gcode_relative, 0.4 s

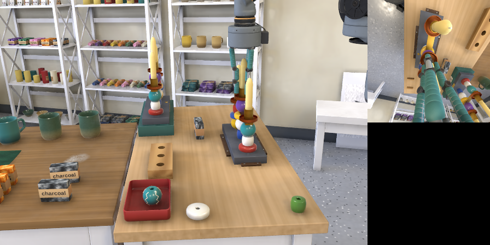R 594 5 196, 0 0 -100, -23 97 0, 26. Base. Camera -155 914 519, 71 -61 -35, -66 -75 -3

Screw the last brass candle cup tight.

G91 G1 X0.0 Y0.1 Z-0.1 A0.0 B-0.1 C7.3 S36.2
